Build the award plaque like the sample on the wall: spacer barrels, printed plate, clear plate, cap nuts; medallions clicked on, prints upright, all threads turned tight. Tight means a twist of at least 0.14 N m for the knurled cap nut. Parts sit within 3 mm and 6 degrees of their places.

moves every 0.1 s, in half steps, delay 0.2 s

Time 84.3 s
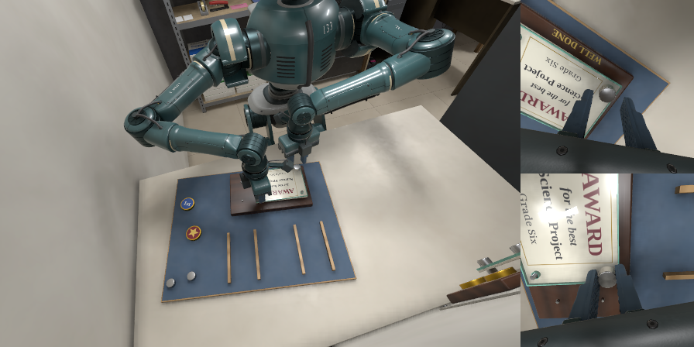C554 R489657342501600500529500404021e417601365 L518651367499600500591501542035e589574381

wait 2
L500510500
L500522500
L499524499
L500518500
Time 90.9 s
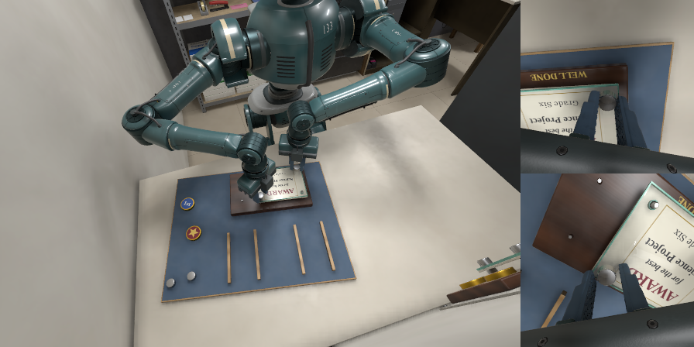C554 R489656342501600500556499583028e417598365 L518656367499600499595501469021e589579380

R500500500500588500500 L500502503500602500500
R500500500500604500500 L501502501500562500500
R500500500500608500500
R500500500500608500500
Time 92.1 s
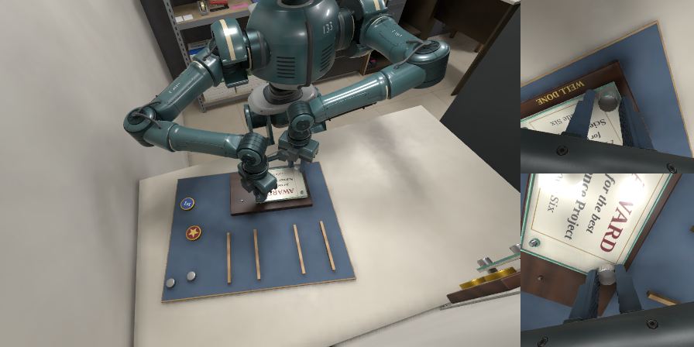C554 R488656341500600500560500420020e417601365 L518656367499600500590501456031e589579380

R501500501500606500500 L500500500500394500500e499488501
R503500500500610500500 L500500500500390500500
R503500500500600500500e501500499 L501498499500398500500
R503500500500564500500 L501500499500436500500
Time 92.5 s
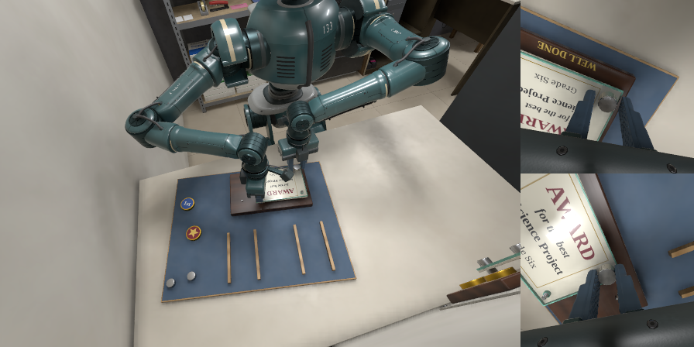C554 R488656342500600500482500402020e417602365 L518657367500600500593500536031e588578380

hold
L501500501500498500500
hold
R501500499499506499500 L500500500499492501500
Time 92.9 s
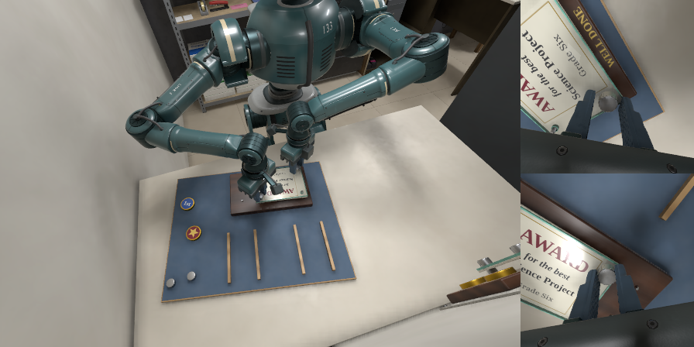C554 R488656342500600500438500422020e417602365 L518656367500600500565500576031e588576380

R501500499499546499500 L500500500499454501500
R501500499500586500500 L500500500500414500500
R501500499500604500500 L500500500501396501500
R501500499500608500500 L500500500501392501500e493486501
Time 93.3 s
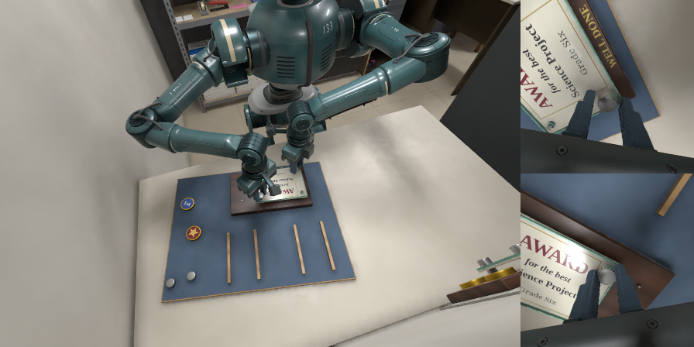C554 R489656342500600500421500439020e417603366 L518656367500600499545501589031e588576380

R501500499500608500500 L500500500500392500500
R501500499500608500500 L500500500500392500500
R501500499500608500500 L500500500500394500500
R500500500499608501500e500500500 L500500500500392500500
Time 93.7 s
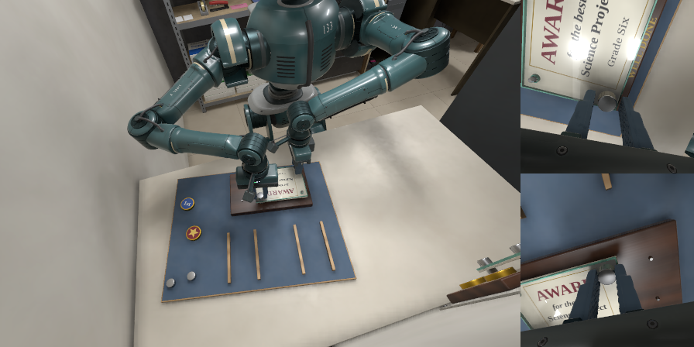C554 R489656342500600501400500506020e418604366 L518656367500600500475500597031e587573381

R500500500499610501500 L500500500500390500500
R500500500500610500500 L500500500500390500500e490480504
R500500500500608500500 L500500500500392500500
R500500500500600500500 L500500500500392500500
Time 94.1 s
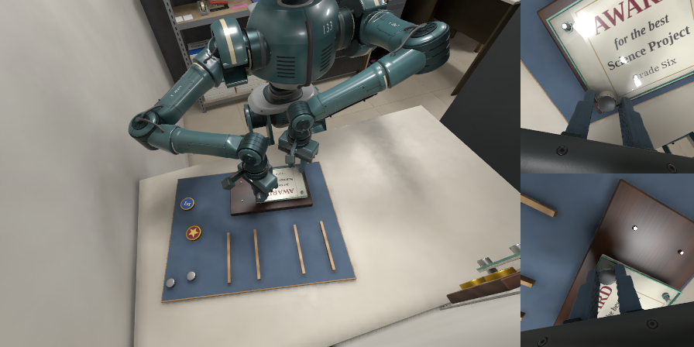C554 R489656342500600500437500578020e418605366 L518656367499600500412499547031e586571381

R500500500500562500500 L500500500500394500500
L500498500500392500500
L500498500500392500500
R500500500500492500510 L500500500500392500500
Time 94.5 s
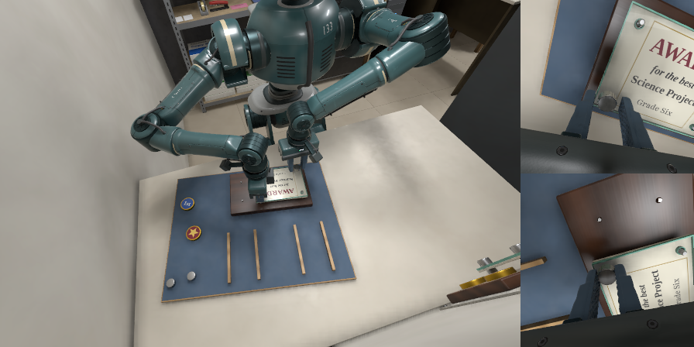C554 R489656341500600500501500600020e418607366 L518656367499600500409499458031e583565382

R500500500500454500500 L500500500500392500500e481474507
R500500500500414500500 L500500500500398500469
R500500500500396500500 L500500500500438500500
R500500500500392500500 L500500500501486501500
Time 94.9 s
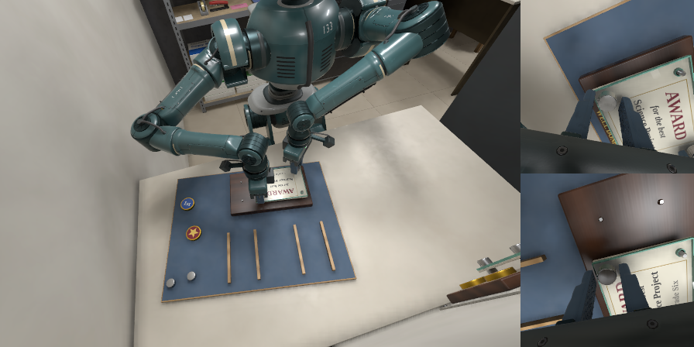C554 R489656342500600500486500599030e418607366 L518656367499600500460500408031e580561383

R500500500500392500500 L500500500501542501500
R500500500500390500500e496488498 L500500500500588500500
R500500500500390500500 L500500500500606500500
R500500500500390500500 L500500500500608500500
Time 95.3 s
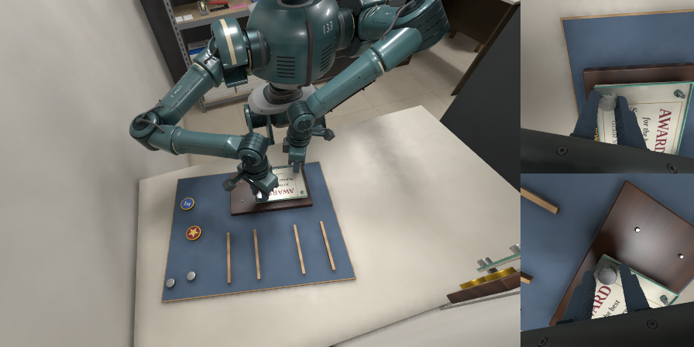C554 R489656342500600500413500550030e418605366 L518656367499600500464500407021e581562383

R500500500500392500500 L500500500500610500500
R500500500500392500500 L500500500500610500500
R500500500500390500500 L500500500500610500500
R500500500500390500500 L499500499500610500500
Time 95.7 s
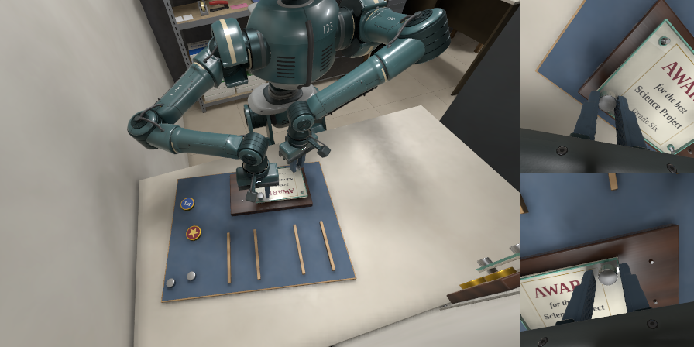C554 R489656342500600500402500480030e418604366 L518656367499600500412499453021e583566382

R500500500500392500500 L499500499500608500500e506512497
R500500500500392500500 L499500499500608500500
R499500499500392500500 L499500499500608500500
R500500500500392500500 L499500499500606500500
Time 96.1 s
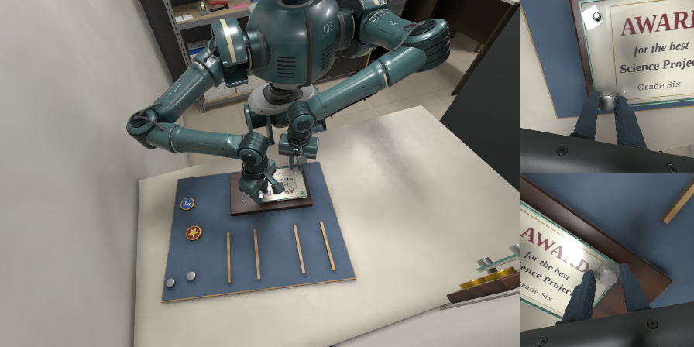C554 R489656342500600500449500414030e418603365 L518656367499600500406499534021e585570381

R500500500500392500500e500488497 L499500499499608501500
R500500500500392500500 L499500499499610501500
R500500500500392500500 L497500500500610500500
R499500501501392501500 L497500500500608500500
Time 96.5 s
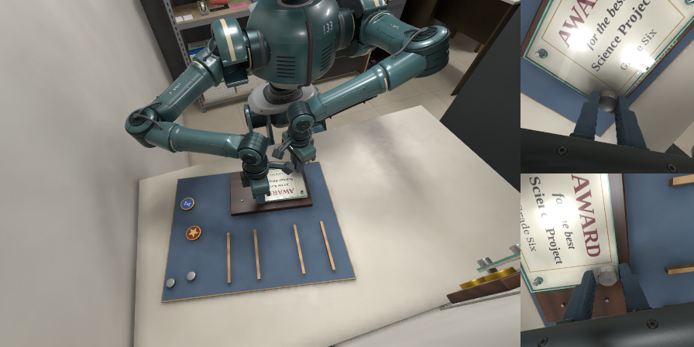C554 R489656341500600499539499408030e417601365 L518656367500600500471500596021e587574380

R499500499501392501500 L497500500500608500500e501508499
R500500500500390500500 L497502500500610500500
R500500500500390500500 L499502501500610500500
R500500500500390500500 L499502501501610501500
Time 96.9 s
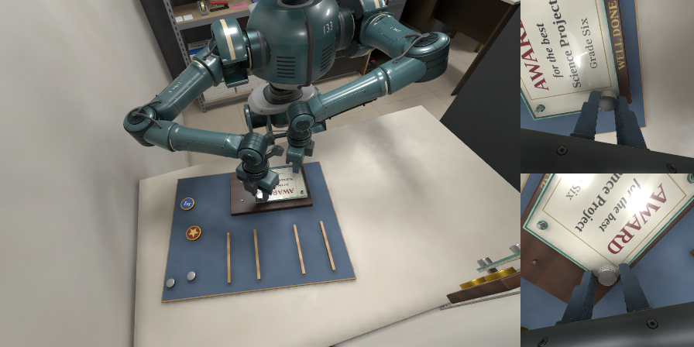C554 R489656341500600500590500456030e417600365 L518656367500600500541500591021e588576380

R500500500500392500500 L499502501501608501500
R500500500500394500500 L499502501500608500500e500502500
R500500500500394500500 L499502501500606500500
R500500500500400500470 L499502501500608500500
